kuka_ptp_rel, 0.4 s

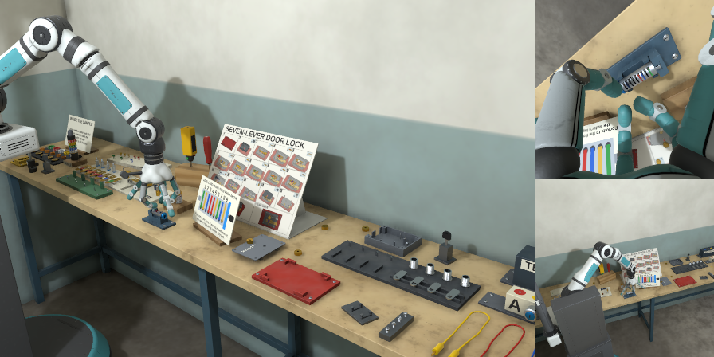R joints 69 49 93 0 38 -59, 268 -536 70, 0 0 -100, 99 -17 0, 21, tips 0 -18 133, 112 -37 129, 11 15 133, -11 15 132, -113 -36 129. Torso joints 748. Base. Camera -876 -1740 750, 77 53 -35, 55 -83 -5

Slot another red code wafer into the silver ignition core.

PTP_REL {A1 -0.11, A2 -0.14, A3 -0.23, A4 0.00, A5 0.37, A6 0.11}
GRIP(21.3)
